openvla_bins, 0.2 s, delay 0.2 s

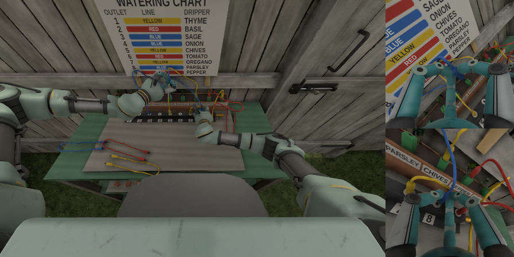R 62 -112 767, 3 -59 81, 100 -1 -5, 5, tips 0 -21 145, 5 2 147, -4 2 146. L -110 -226 593, 51 -64 57, 86 43 -28, 7, tips 0 24 131, 5 1 132, -5 0 131. Base. Head 0 53. Camera 631, 0 -60 -80

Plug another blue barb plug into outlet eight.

128 130 130 128 128 128 85 128 128 128 128 128 128 128 128 128 128 128 128 128 128 128 36 128 128 128 128 128 128 128 128 128 128 128 128 128 128
